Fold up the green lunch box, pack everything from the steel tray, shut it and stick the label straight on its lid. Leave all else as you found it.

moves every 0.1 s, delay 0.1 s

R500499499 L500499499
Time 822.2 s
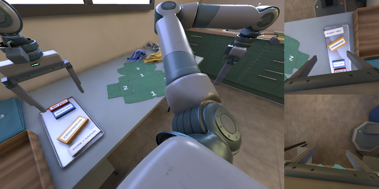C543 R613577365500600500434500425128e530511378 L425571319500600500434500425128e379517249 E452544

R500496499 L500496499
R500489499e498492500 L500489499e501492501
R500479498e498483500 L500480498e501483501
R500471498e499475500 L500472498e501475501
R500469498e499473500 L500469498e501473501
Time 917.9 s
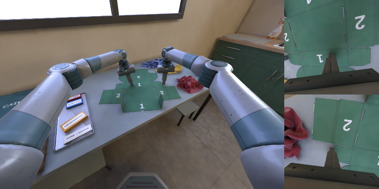C543 R551626421505600501401505490000e581553342 L483625414524597502403524490000e421556341 E500543

R497488499500500504500
R495482499499500510500
R492478499499500516500
R489478499498500519500
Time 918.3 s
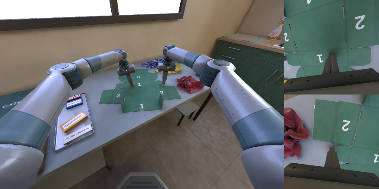C543 R550622421499600500400499490000e583552342 L483625414524597502403524490000e421556341 E500543

R486478498498500519500
R483480498498500519500
R479482498498500518500
R475486497499500518500
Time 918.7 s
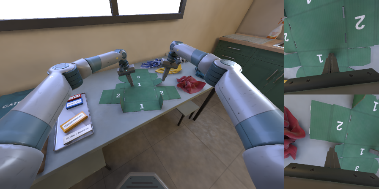C543 R547615420478597498403478491000e588552341 L483625414524597502403524490000e421556341 E500543

R471489497499500516500
R469492496499500514500
R466495496499500511500
R462501496499500508500
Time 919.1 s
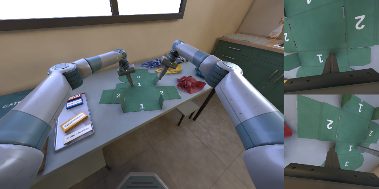C543 R538611419461592497409460491000e589554340 L483625414524597502403524490000e422556341 E500543

R460506496499500506500
R463513496
R468518496500500503500
R472521497
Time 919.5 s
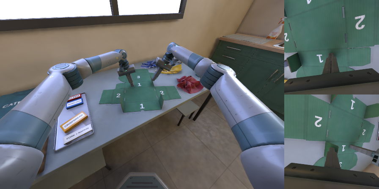C543 R525614418455589496411454492000e586557341 L484625414524597502403524490000e422556341 E500543

R475521497
R480519497500500501500
R484515498
R491511498
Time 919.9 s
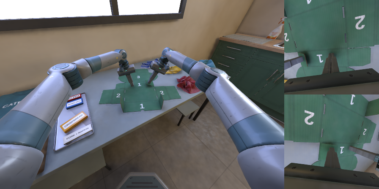C543 R517620417454588496412453491000e582561342 L483625414524597502403524490000e422556341 E500543

R496502499500500499500
R504483500500500494500
R509465501501500489500
R516454501502500484500
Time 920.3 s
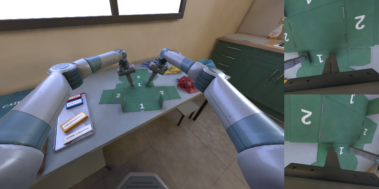C543 R516619417456590496411456491000e580561342 L483625414524597502403524490000e422556341 E500543

R520455501502500482500
R516469501501500486500
hold
R504496500
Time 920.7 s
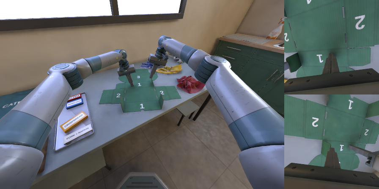C543 R521606418473596498404473491000e577549343 L484625414524597502403524490000e422556341 E500543

hold
hold
hold
hold
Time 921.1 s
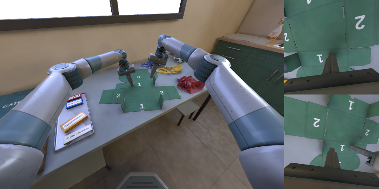C543 R522606418474597497404474491000e575547343 L484625414524597502403524490000e422556341 E500543

hold
R500501500
hold
hold
hold
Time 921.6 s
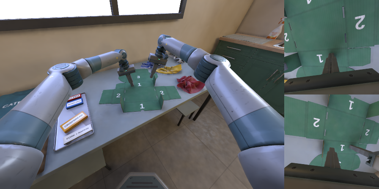C543 R522606418474597497404474491000e575548343 L484625414524597502403524490000e422556341 E500543

L501501499
R498502499 L497492498500500501500
R486514498500500499500 L475481496500500505500
R473527496 L448472493500500509500
R471542494501500498500 L425472491499500513500
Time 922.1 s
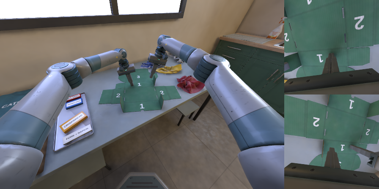C543 R521606418474597497404474491000e575548342 L483624414523597502403523490000e420554340 E500543

R478549495 L416481489498500515500
R489545497 L417497490498500516500
R497535498500500500500 L425510491498500516500
R500519498 L449524494499500512500
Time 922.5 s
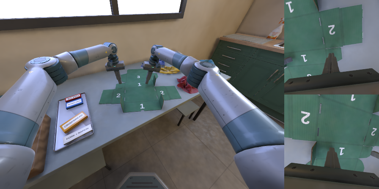C543 R513622417476597498403476490000e570556343 L456616411507600501401507490000e408547336 E500543

R500510498 L475531496499500507500
L493527499
hold
L501505500
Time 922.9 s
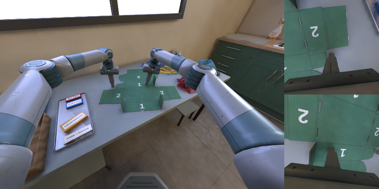C543 R512625417476597498403476490000e569558343 L443625410496600500401496490000e404551336 E500543

hold
hold
L506503500
L510502501
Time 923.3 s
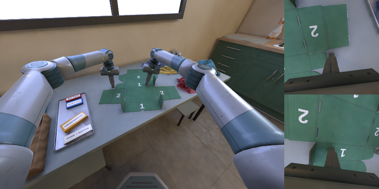C543 R512625417476597498403476490000e568558343 L443625410496600500401496490000e405551336 E500543

L511502501
L510500501
L507495500500500498500
L505489500501500496500
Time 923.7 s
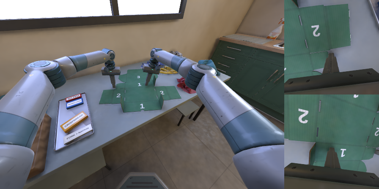C543 R513625417476597498403476490000e568558343 L445625410495600499401495490000e407551337 E500543

L506482500501500490500
L508479500502500485500
L511477501502500481500
L514478501502500481500
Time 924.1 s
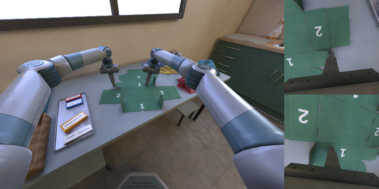C543 R513625417476597498403476490000e568558343 L446620410506600501401506490000e403550335 E500543

L518479501502500481500
L521482502502501481500
L526485502502501482500
L530489503502500483500
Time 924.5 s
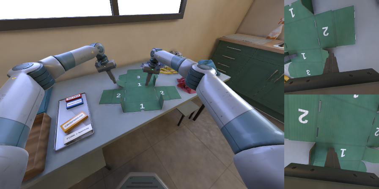C543 R513625417476597498403476490000e569558343 L451613411527596503404527490000e397551332 E500543

L533493503501500486500e503507501
L535496503501500489500e508507503
L539500503501500492500
L540505503501500495500
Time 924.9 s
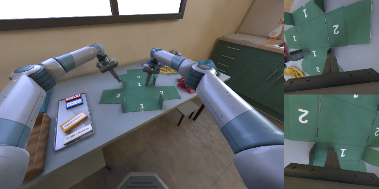C543 R512625417476597498403476490000e569558343 L461611412542591504410542491000e396554332 E500543

L537513503501500496500
L532519503500500497500
L528521503
L526520503
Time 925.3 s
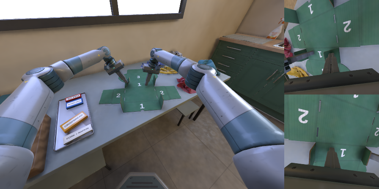C543 R512625417476597498403476490000e568558343 L473616413546589504412546491000e402557335 E500543

L522518502
L517515501
L510510500
R500507498 L504503500
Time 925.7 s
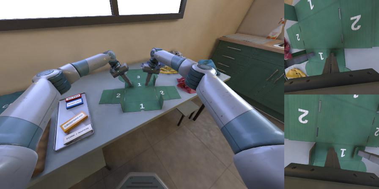C543 R512625417476597498403476490000e568558343 L480621414546589504412547491000e407561336 E500543

R500493498 L497484500500500505500
R501476498 L491466499499500511500
R510455499 L481452498499500518500
R520441499 L475450495499500520500
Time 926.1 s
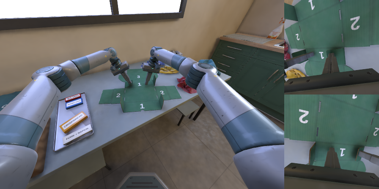C543 R512621416476597497403476490000e569556342 L479616413540592504409540491000e409557336 E500543

R520453498 L479464494499500516500
L488481497
hold
R500499500
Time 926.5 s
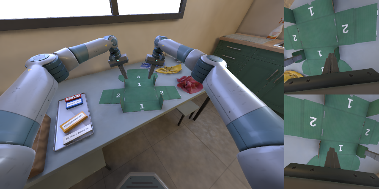C543 R518607417476597498403476490000e573548343 L472605413524597503403524491000e411545338 E500543

hold
hold
hold
hold
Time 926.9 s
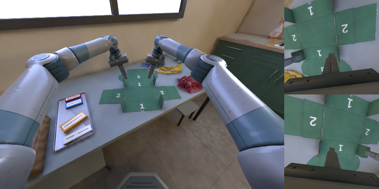C543 R518607417476597498403476490000e572548342 L473605412524597503403524491000e412545337 E500543

hold
R501500497
R501499497
hold
hold
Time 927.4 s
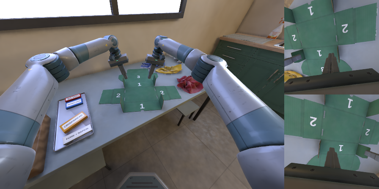C543 R518607417476597498403476490000e573548342 L473605412524597503403524491000e412545337 E500543

hold
R498503483 L487496478500500504500
R497507467 L474493459499500508500
R496510453 L458494446499500510500e449486478
R495510447 L447500446499500511500
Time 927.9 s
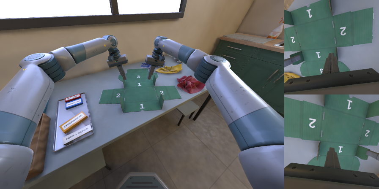C543 R517608414476597498403476490000e578549341 L471605409522598502403522490000e406543335 E500543

R495515448 L438509453498500510500
R495521451 L431516462498500509500
R497530461 L428519468498500509500
R499537472 L428521470498500509500
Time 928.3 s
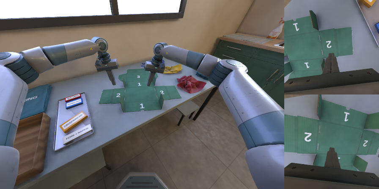C543 R516613396476597499403476490000e593552339 L450606392509600502401509490000e388540326 E500543

R501536483e506519498 L433527471498500509500
R501528490 L440535474498500508500
R501516495 L459539481499500506500
L479538490
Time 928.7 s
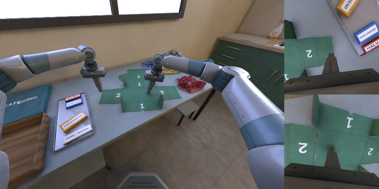C543 R515624389476597498403476490000e598558337 L427615382499600500401499490000e374544316 E500543

L495528496
L501515499
hold
hold
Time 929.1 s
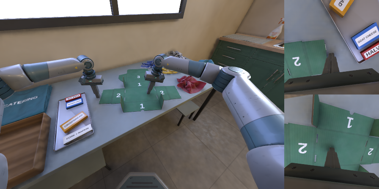C543 R515625390476597499403476490000e599558337 L421625380496600500401496490000e371549314 E500543

L507502500e506498505
L512502501
L513501501
L512500501
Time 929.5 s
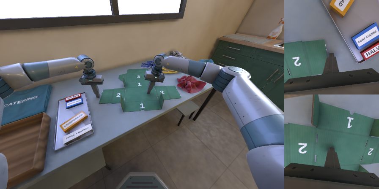C543 R516624390476597499403476490000e599558338 L422624380496600500401496490000e372547315 E500543

L508495500500500498500
L505489500501500496500
L506481500501500489500
L510474500502500483500
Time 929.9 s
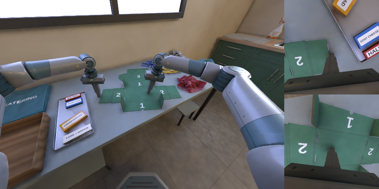C543 R515623390476597499403476490000e599557338 L424624380496600499401496490000e372546315 E500543

L515470501502500479500
L520468502503500478500
L527464503502500478500
L534460503502500480500
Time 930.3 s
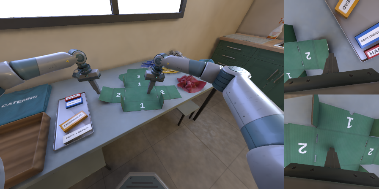C543 R516623390476597499403476490000e599557338 L427615381516599501402517490000e367547310 E500543

L542456504502500483500
L549455505502500487500e511489511
L556457505501500491500e519485518
L561462506501500494500e527484525
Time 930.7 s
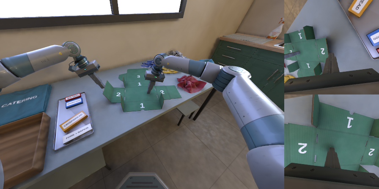C543 R516624390476597499403476490000e599557338 L439601382536593503407536491000e367546310 E500543

L565473506e533486528
L568481506
L566491506500500500500
L562500505500500502500
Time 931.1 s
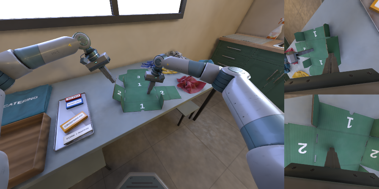C543 R515624390476597499403476490000e599558338 L460592384540592504409540491000e377541319 E500543

L554507505
L545511504500500502500
L530509502
R500509497 L517503501500500501500
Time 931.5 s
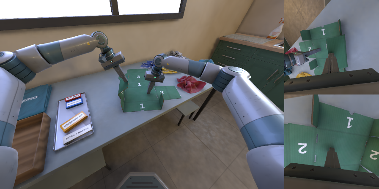C543 R515624390476597499403476490000e598558338 L477592386538592504408538491000e389540327 E500543

L508486500500500501500
L505469500500500502500
L504457500500500505500e517471504
L503456499500500507500e520467504
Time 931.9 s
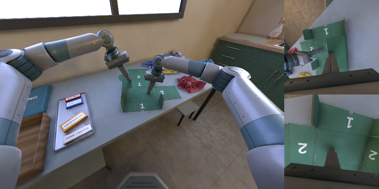C543 R515624390476597499403476490000e598558337 L483590386537593504407537491000e394538329 E500543

L501469499
L500484499
hold
hold
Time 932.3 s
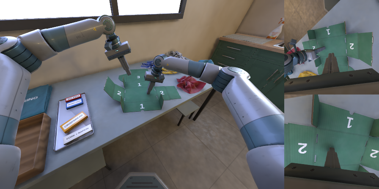C543 R515625390476597499404476490000e598558338 L484579386531595504405531491000e398530330 E500543

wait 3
L500500500
hold
L500500501
hold
L501500500
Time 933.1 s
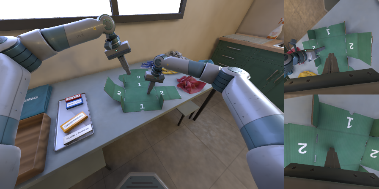C543 R515625390476597499403476490000e598558337 L484579386531595503405531491000e398530330 E500543

hold
hold
R500500497 L498503499495483500533
R504491497 L496506499490466500540
R524481499500500497500 L494509499486453501540
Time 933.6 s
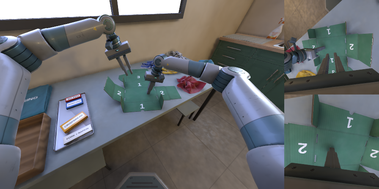C543 R515625389476597498403476490000e598558337 L483580386531595504407531481035e399529330 E500543

R548472502500500494500 L495511498485449501540e501493498
R568472505501500492500 L499515497485446501532e504494500
R578480506501500490500 L505523497484444500520e508496503
R581489507501500490500 L516538498484445500500e515506509
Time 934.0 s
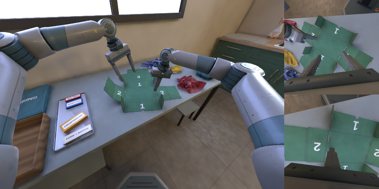C543 R531616390482598499402482490000e605553335 L482584386527596504435522427100e398527329 E500543

R581495507501500490500 L526555499485447500500
R581497507500500490500 L532567499486451501500
R581500507500500490500 L532570498488456500500
R576507506501500490500 L524570498492469500500
